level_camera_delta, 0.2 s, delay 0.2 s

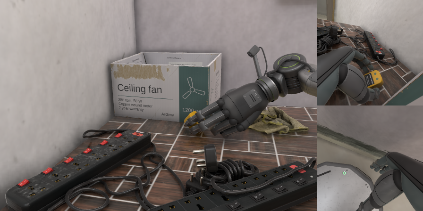R 1045 599 579, -44 78 -45, 22 57 79, 114, tips 18 -13 147, 25 124 148, 5 125 149, -15 125 145, -33 123 122. L 95 264 690, -68 59 43, 54 1 84, 53, tips 18 -21 148, 28 -92 149, 7 -93 149, -12 -48 78, -26 -47 70. Camera 1048, -1 30 95, 100 3 0

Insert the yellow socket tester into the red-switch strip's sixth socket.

R500500500 L500500500500500500494t500498501i500504500m500505501r500500500l500500500
